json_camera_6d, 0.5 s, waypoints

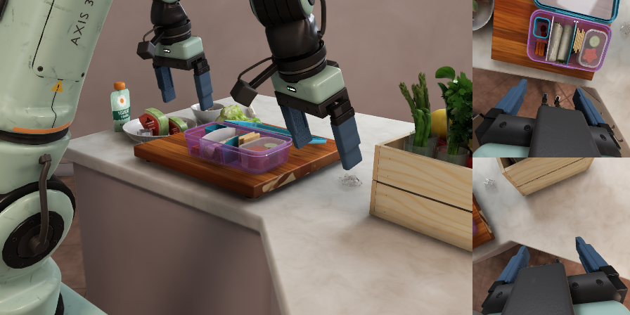R 125 -15 784, 31 81 50, 53 29 -80, 94. L -97 -116 1101, 14 86 48, 76 21 -61, 94. Camera 443, 0 -94 -33
{"right": {"position": [0.125, -0.015, 0.784], "rotation": [0.786, -0.516, 0.341, 0.534, 0.287, -0.796], "gripper": 0.094}, "left": {"position": [-0.097, -0.116, 1.101], "rotation": [0.630, -0.455, 0.629, 0.763, 0.213, -0.611], "gripper": 0.094}}

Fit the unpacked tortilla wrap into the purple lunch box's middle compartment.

{"right": {"position": [0.125, -0.015, 0.785], "rotation": [0.786, -0.516, 0.341, 0.534, 0.287, -0.796], "gripper": 0.094}, "left": {"position": [-0.111, -0.117, 1.089], "rotation": [0.632, -0.447, 0.632, 0.763, 0.215, -0.610], "gripper": 0.094}}
